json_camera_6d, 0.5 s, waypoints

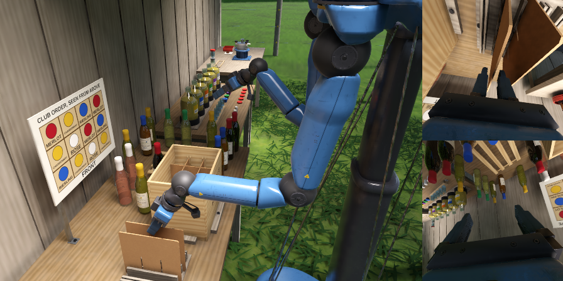R 54 -216 1397, -60 33 73, -62 38 -68, 94. L -187 284 1020, -49 71 51, -22 46 -86, 24. Base. Camera 922, -2 -88 -47
{"right": {"position": [0.054, -0.216, 1.397], "rotation": [0.504, 0.864, 0.020, -0.623, 0.379, -0.684], "gripper": 0.094}, "left": {"position": [-0.187, 0.284, 1.020], "rotation": [0.847, 0.527, 0.072, -0.216, 0.464, -0.859], "gripper": 0.024}, "base": [0.000, 0.000, 0.000]}

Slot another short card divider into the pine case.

{"right": {"position": [0.054, -0.216, 1.396], "rotation": [0.503, 0.864, 0.021, -0.623, 0.379, -0.684], "gripper": 0.094}, "left": {"position": [-0.187, 0.289, 1.024], "rotation": [0.846, 0.528, 0.072, -0.216, 0.464, -0.859], "gripper": 0.000}, "base": [0.000, 0.000, 0.000]}
